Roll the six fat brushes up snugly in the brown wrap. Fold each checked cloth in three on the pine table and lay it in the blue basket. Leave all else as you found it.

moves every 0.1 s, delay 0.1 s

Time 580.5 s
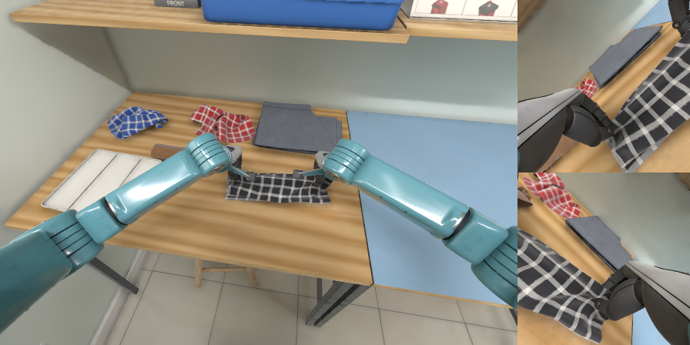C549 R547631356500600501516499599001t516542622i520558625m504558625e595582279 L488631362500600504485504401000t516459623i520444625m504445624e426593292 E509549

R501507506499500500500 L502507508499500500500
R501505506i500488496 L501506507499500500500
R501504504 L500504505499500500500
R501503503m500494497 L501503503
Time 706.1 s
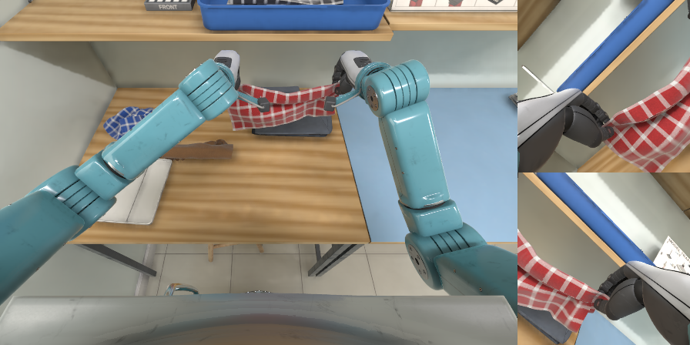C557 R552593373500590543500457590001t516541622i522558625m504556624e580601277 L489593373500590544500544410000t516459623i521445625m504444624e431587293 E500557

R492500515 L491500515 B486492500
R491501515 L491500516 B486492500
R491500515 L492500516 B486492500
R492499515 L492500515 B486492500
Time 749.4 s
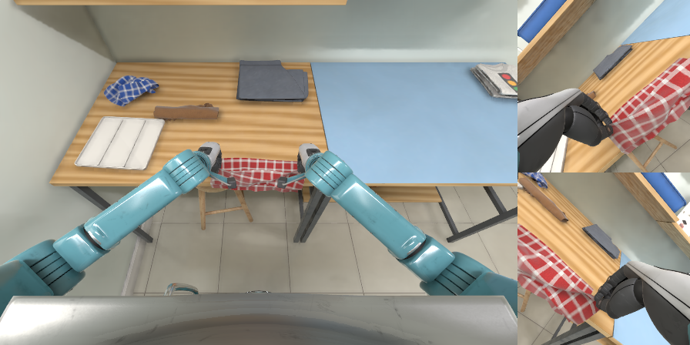C557 R537644345500599511506489599000t513545622i521550624m505553624e587606263 L474646347500599511497511401000t516456622i522443625m504446623e420603267 E500557

R500509510499500501500 L500508510499500500500
R500509510 L500508510
R500508511499500500500 L500508510499500500500
R500508511 L500508510499500500500
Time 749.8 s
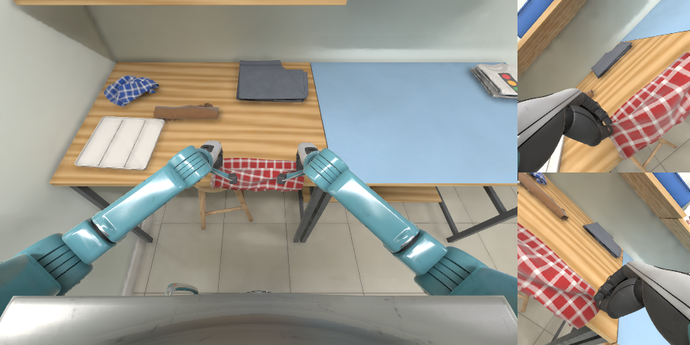C557 R537648349500600510506490599000t513545622i521550624m505553624e585606265 L474649351500600510497510401000t516456622i522443625m504446623e422602270 E500557

R500508511499500500500 L500507511499500500500
R500508511498500500500 L500507511499500500500
R500508511 L500507511499500500500
R500509510499500500500 L500507510499500500500
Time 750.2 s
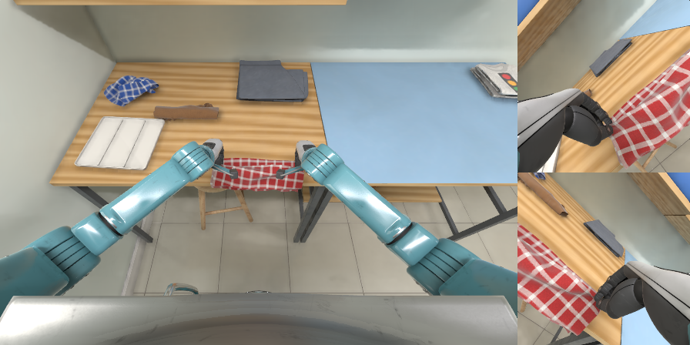C557 R537652354500600507506493600000t513545622i521550624m505553624e582605269 L474653356500600508497508400000t516456622i522443625m504446623e425601273 E500557

R500508510499500500500 L500508510499500500500
R500508511499500500500 L500508510499500500500
R500509511499500500500 L500508510499500500500
R500509510 L500508509499500500500
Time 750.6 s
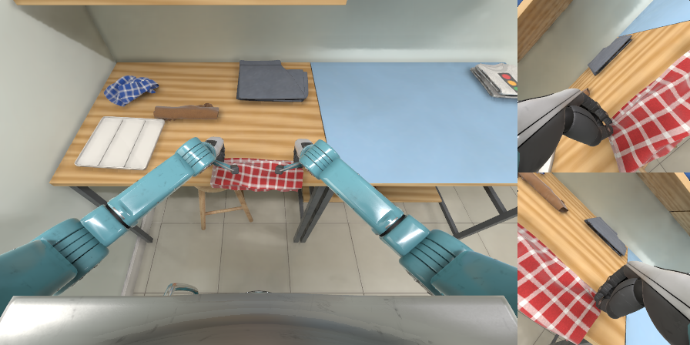C557 R537656359500600506506494600000t513545622i521550624m505553624e579603272 L474656361500600506497506400000t516456622i522443625m504446623e428600276 E500557

R500509509 L500508510
R500509510499500500500 L500508510499500500500
R500509510 L500508509
R500508509 L500507508
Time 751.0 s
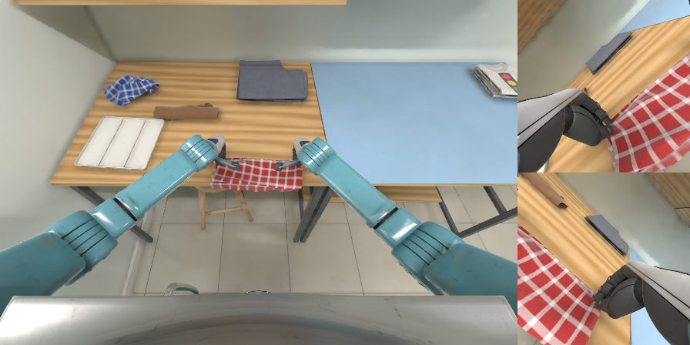C557 R537659362500600504506496600000t513545622i521550624m505553624e576602276 L474659364500600505497505400000t516456622i522443625m504446623e432599279 E500557

R500506507 L501506507
R500504505500500500500 L500505505
R500502503
hold
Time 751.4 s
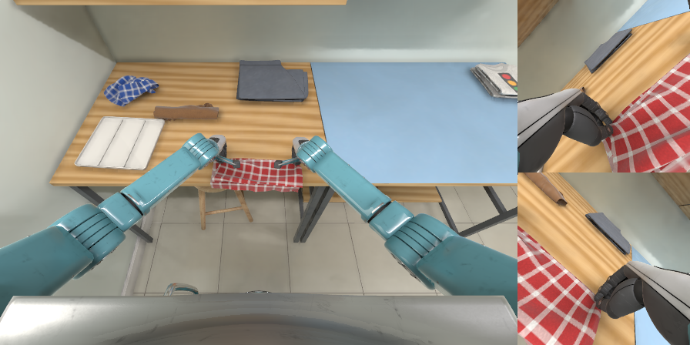C557 R537661365500600504506496600000t513545622i521550624m505553624e574601278 L474662367500600505498505400000t516456622i522443625m504446623e434598281 E500557

hold
L500500500499500500500
hold
hold
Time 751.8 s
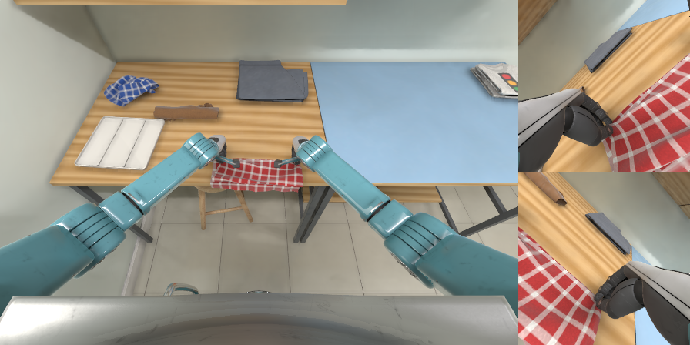C557 R537661365500600504506496600000t513545622i521550624m505553624e574601277 L474662367500600504497504400000t516456622i522443625m504446623e434598281 E500557

hold
R500501501t504509496i499494497m500498499 L500500502t501490496i499511496m500500499
R500501502499500500500t503498500i500504500m500505500 L500501503t500501500i499502499m500494501
R500500503t502485502i501514502m499512501 L500501503t499514502i499492500m500488502
R500501503t502481503i501517502m500514501 L500500503t499518502i500489500m500487502
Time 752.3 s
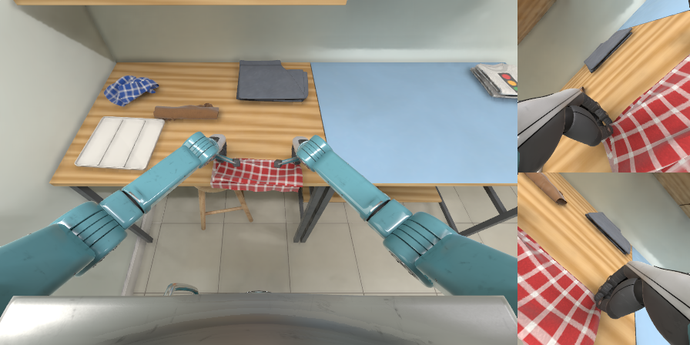C557 R537662366500600504505496600000t514544622i521553624m505557624e573601278 L474662368500600504498504400000t516457622i521443625m504443624e434598282 E500557

R500501503t501483502i500515501m500511501 L500500503t499517502i500489501
R500500503t500492501i499507500m500505501 L500501503499501500500t500508500
R500500503499500500500i499502500 L500501503t500503500i500498500
L500500504
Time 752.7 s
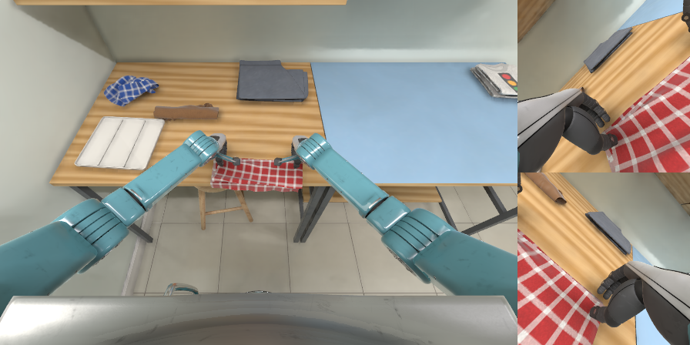C557 R537662367500600503506497600029t515525624i521569625m504569626e573600280 L474662369500600503497503400028t515475624i521432626m504432625e435597283 E500557

R500500501m500499500
hold
hold
R499498500 L501498500
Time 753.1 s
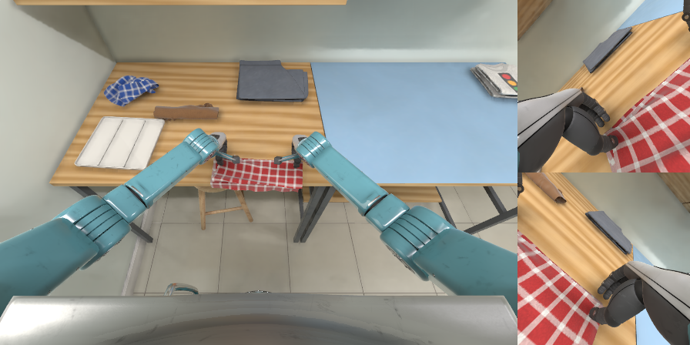C557 R537662367500600503506497600028t515525625i521569625m504568626e572600280 L474662370500600503497503400029t515475624i521432625m504432625e436597283 E500557

R499495500 L502495500500499500500e497498502
R498491501 L502491499e496497502
R497488500500499500500 L502488499
R496486499500498500500 L503487498500499500500
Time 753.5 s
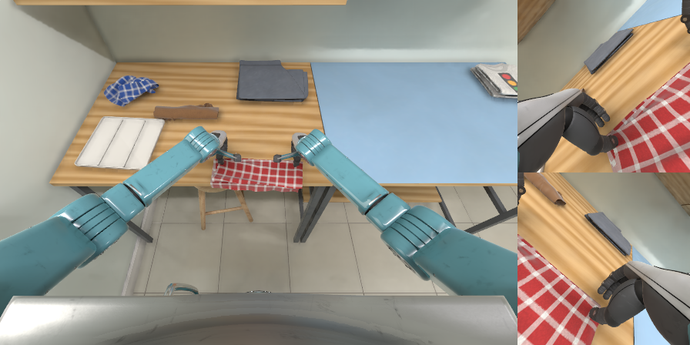C557 R536659367500600503505497600028t515525625i521569625m504568626e573599280 L475659369500600503497503400029t515475624i521432625m504432625e435596284 E500557

R496487496 L503487497
R497489492501499500500 L503489493
R498493488e511505492 L501492489501500500500
R499496486501500500500e511505491 L500495486
